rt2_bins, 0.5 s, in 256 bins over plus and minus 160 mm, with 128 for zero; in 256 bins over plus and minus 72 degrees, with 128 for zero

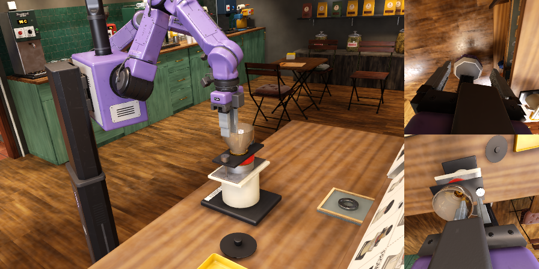R 220 -556 274, 0 0 -100, -94 -34 0, 25. L 586 36 254, 0 0 -100, 0 -100 0, 94. Base. Camera -288 -1295 633, 46 81 -38, 85 -52 -8

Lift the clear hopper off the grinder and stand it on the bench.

0 128 128 123 128 128 128 187 128 128 128 128 128 128 0 128 128 128
